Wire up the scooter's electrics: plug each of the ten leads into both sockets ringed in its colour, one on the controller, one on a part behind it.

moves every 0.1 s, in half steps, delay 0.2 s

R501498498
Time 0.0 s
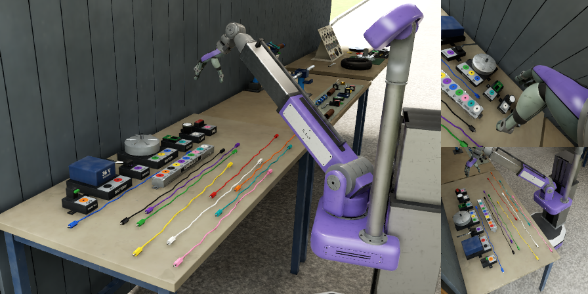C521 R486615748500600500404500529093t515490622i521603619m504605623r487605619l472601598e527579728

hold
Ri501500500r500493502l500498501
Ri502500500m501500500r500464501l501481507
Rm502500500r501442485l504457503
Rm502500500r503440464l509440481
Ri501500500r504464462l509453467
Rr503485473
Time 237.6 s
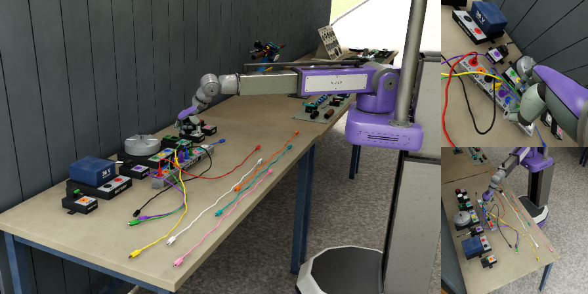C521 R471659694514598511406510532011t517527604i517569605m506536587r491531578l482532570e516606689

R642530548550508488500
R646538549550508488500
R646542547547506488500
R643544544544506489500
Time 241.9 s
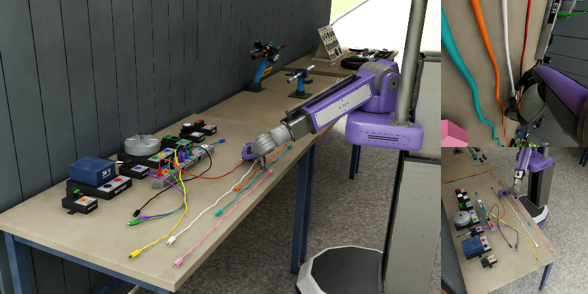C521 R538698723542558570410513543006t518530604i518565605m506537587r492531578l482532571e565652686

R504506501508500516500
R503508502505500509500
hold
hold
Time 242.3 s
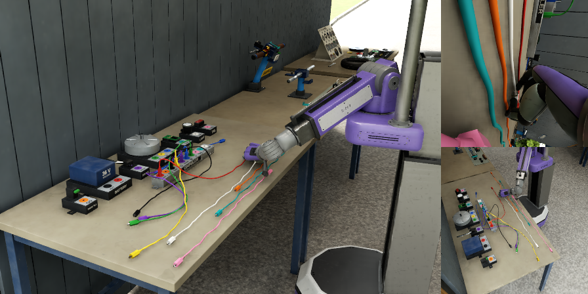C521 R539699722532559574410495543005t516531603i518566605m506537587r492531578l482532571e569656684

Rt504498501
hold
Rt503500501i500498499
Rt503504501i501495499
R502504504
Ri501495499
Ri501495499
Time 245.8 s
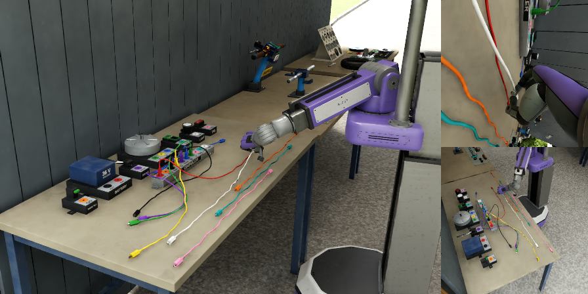C521 R535687724539565565412506547000t518535605i519559604m507533571r492529565l483531557e563641689

R420466542419506491500t501511493i502490494
R420466542417496499500t501514491i503488492
R419466543418490508500t501516490i503486491
R419466543422486516500t501518488i503484489
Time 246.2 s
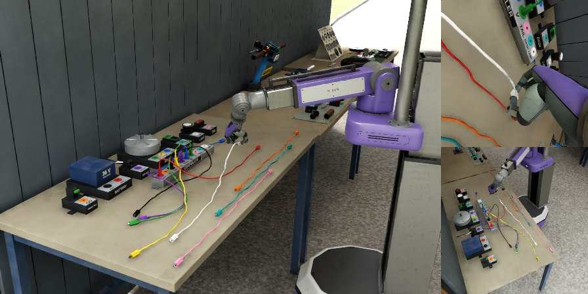C521 R520682729553582522419541543000t518535605i519559604m507533570r492529564l483531557e541624712

R417466542423484524500t502519487i504483488
R420466542428482535500t502521485i504482486
R424470540436484541500
R433484534444486540500
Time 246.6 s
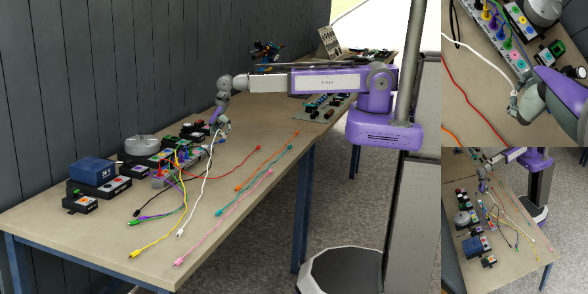C521 R501675736547586478413549507000t518535605i520558603m507533570r492529564l483531557e528616744

R446504527456492534500
R463526519468496526500
R479544511479498517500
R493554502
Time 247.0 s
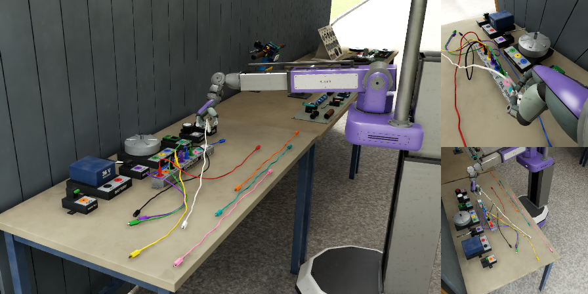C521 R486671742529580448404523482000t518536605i519558603m507533570r492529564l483531557e522623768

R500550500
R502536497
R501524498t501517488i503485490m500500499l500500499
Rt501513491i502489493m500499499r499499497l500500498
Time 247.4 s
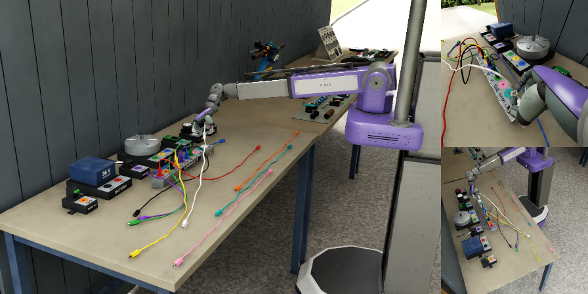C521 R482680743523577441403514480000t518536605i519558603m507533570r492529564l483531557e520635773

R503502500t500510493i501491495r499500498l500500499
hold
Rl501500501
hold
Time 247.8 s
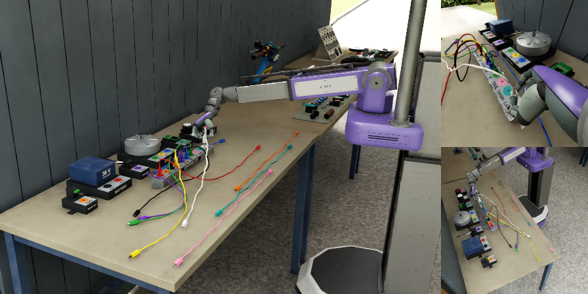C521 R482684743523577441403514480000t518536605i519559603m507532569r492528563l482531555e520638773

hold
hold
R503496500499500502500
hold
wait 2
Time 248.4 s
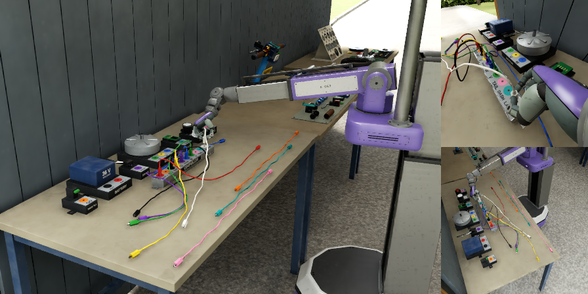C521 R482684743523577441403514480000t518536605i519559604m507532569r492529563l483531556e521638773

R503500502498500499500
R502500504496500499500
R502504504494500498500
R502506504494500498500
R502508501
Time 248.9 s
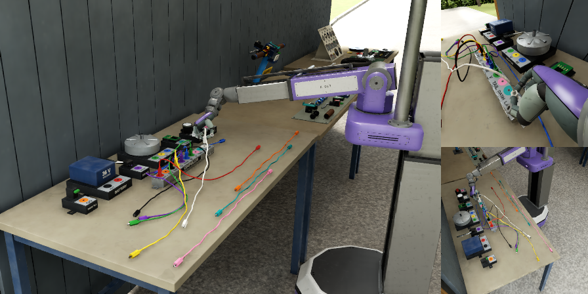C521 R482684743523576439403514480000t518536605i519559604m507532569r492529563l483531556e521638773

R502508501
R504508501
R506504502
R503502502
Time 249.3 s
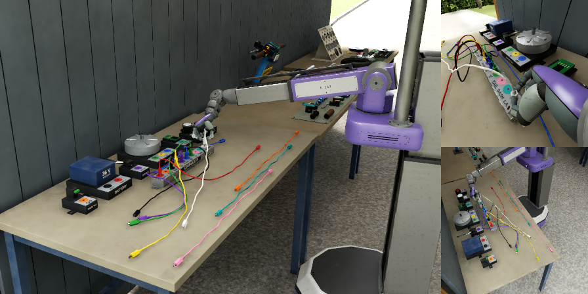C521 R482686743524574437403514479000t518536605i519559604m507532569r492529563l483531556e520641775

R499502502t501511493i502490495m500501501l501500502
R497502500t501513491i503488493
R497502498t501515490i503486492
R501504496t501517488i503484490l501500501
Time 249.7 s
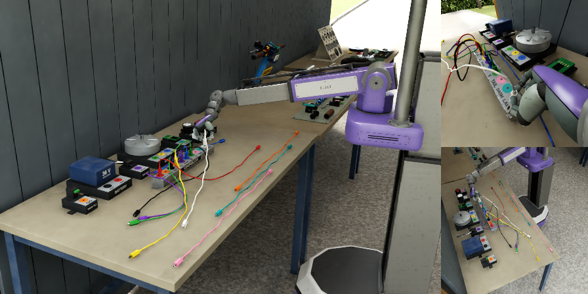C521 R482686744524574437403514479000t518536604i519559603m507532569r492529563l483531556e520642775

R505504496t501519486i504483488r500500499
R505502496t501521485i504482487
hold
hold
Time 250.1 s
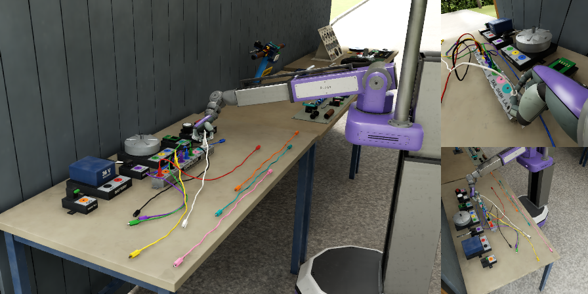C521 R482687743524574437403514479000t518536604i519558603m507533570r492529563l483531556e520642775

Rt502521484
R503502500t503524481i505479484
R504506498t503527478i505477481
R504512498t504527477i506476480
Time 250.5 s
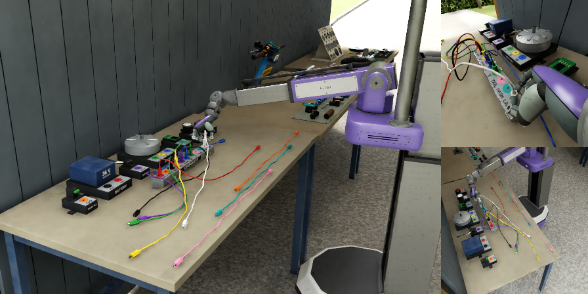C521 R482687743524574438403514479000t518536605i519558603m507533570r492529563l483531556e520642774

R504516498
R504518498t503527476
R504520498
R505520496
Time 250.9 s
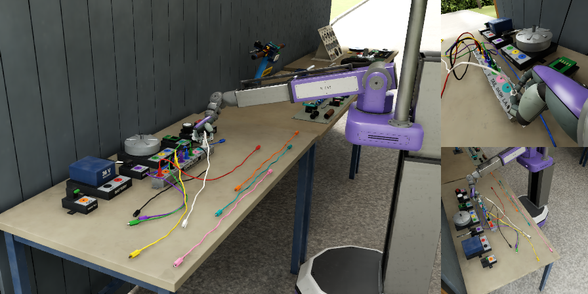C521 R482688743524574437403514479000t519536605i519558603m507533570r492529563l483531556e520643774

R505520496t502527478i506476480
hold
hold
R504510498
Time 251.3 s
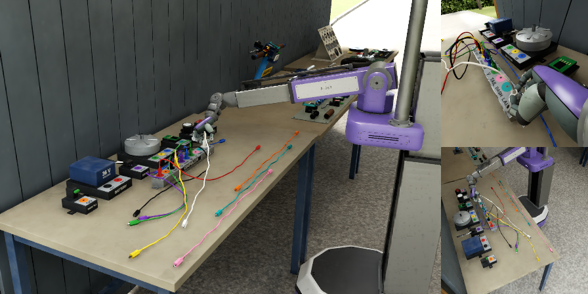C521 R482689743523574437403513479000t520536604i519558602m507533570r492529563l483531556e520644775

R504502498
R503494500
R503488500500500500500
R503488500
hold
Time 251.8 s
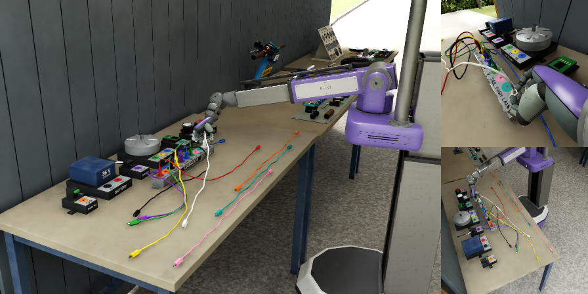C521 R482689743524574438403514479000t519536605i519559603m507533570r492529563l483531556e520644775

Rt504526477i506476478
hold
Rt504522483i505480484r500500499
R503500502t501508495i501492496r500500499
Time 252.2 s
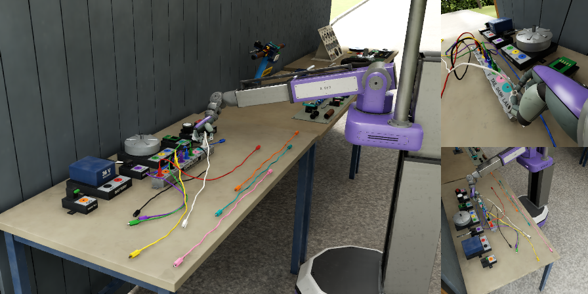C521 R482688743524574438403514479000t517537605i519559604m507533570r492529563l483531556e520643774

R504506501t500499500i500501500r499500500l499500500
R504508501r499500500l499500500
R502506501i500501500r500500499l501500500
R500498503t500499499r501500500l501500500
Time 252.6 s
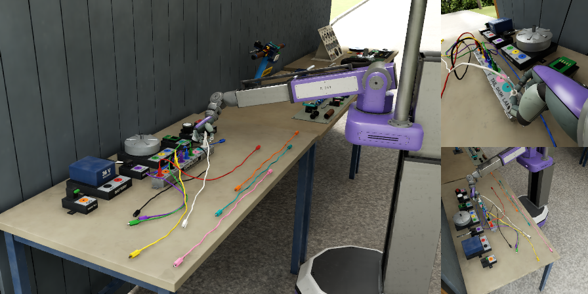C521 R483688743524574437403513479000t518535605i519560604m507533570r492529564l482531556e520643775

R501488508t499497501i499502501
R498476519t499493499i499506501m500500504r500500503l500500502
R496460528504500501500t499491499i498510501m500501506r499499506l500500508
R497440530522496501500t500494499i499506500m500502511r499501509l500501510
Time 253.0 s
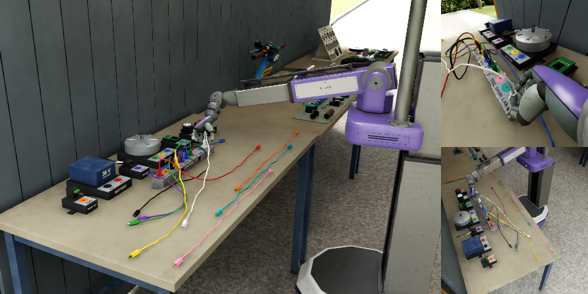C521 R482687744524574438403514479000t517533606i518562604m507533570r493529564l482531556e520643775

R497424530539494505500t501498499i500502500m500501505r499502509l500500505
R496416528555492510500t500501500m500501505l501500505
R497416523561490512500m500501503r500501503l500501506
R498424519559490512500r500501503
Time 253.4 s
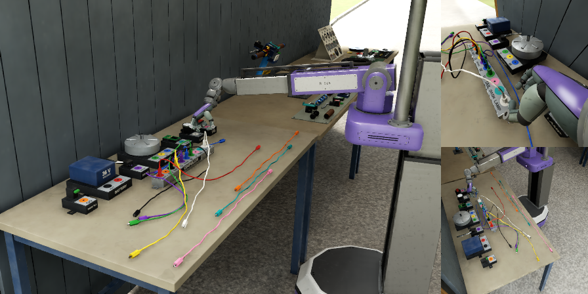C521 R481675751523585454403515479011t518526604i517570605m507534579r491530574l482531565e519629776

R499442514545494510500m499501503l500501502
R501466506525496507500m499501503l500501502
R502488501m500501503
Rm500501503
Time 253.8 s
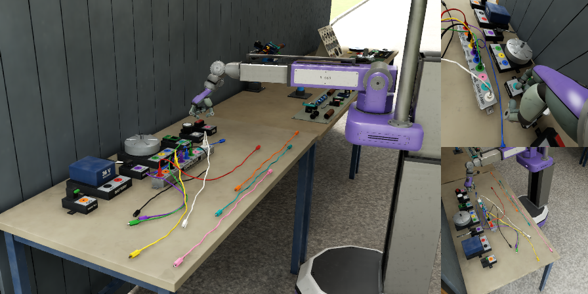C521 R480662756517598489403514480010t517527604i518569605m506535583r491531578l482532569e522610765

R502498501500500500500
B500501500
B501506500
B502513500
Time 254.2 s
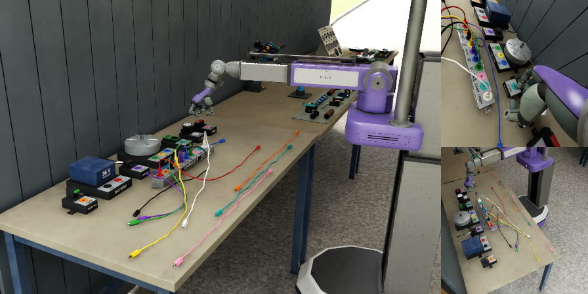C521 R480661756516598490403514479011t517527604i518569605m506536586r491531578l482532570e522608763

B502515500
hold
hold
R505498506
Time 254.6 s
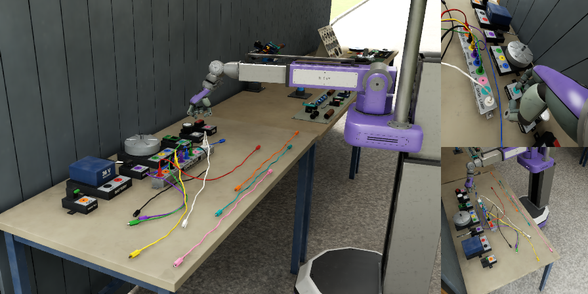C521 R477661751516598490403514479011t517527604i518569605m506536586r491531578l482532570e520608759

hold
hold
hold
hold
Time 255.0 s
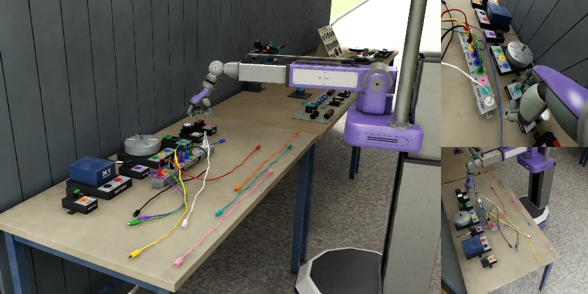C521 R478661752516598490403514479011t517527604i518569605m506536586r491531578l482532570e520608759

hold
R501498498503500502500
R500496493506502505500
R498496483512504507500
R495496476517504511500
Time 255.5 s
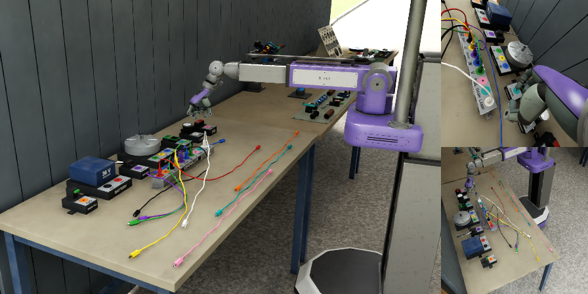C521 R478662752515598492403513480011t517527604i518569605m506536586r491531578l482532570e520608759

R493494470522504517500
R492494461529504522500
R492496451534500528500
R493496444538494532500
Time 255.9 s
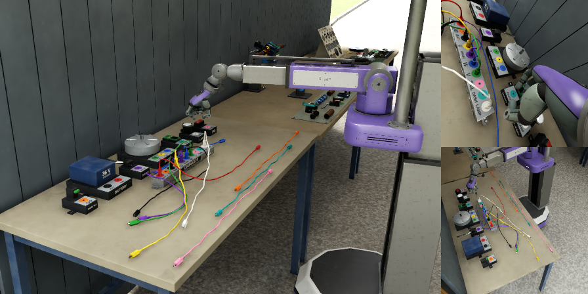C521 R476661747506600504402506484011t517527604i518569605m506536586r491531578l482532570e523608749

R496498434544486539500
R498500428547478541500
R500500424545472543500
R500500422544466544500
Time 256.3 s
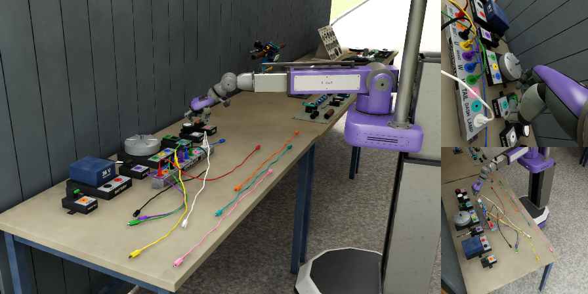C521 R473660735480593532404487477011t517527604i518569605m506536586r491531578l482532570e533613730

R504502422540462543500
R506504426534460541500
R508504443524466531500
R507504458516474522500
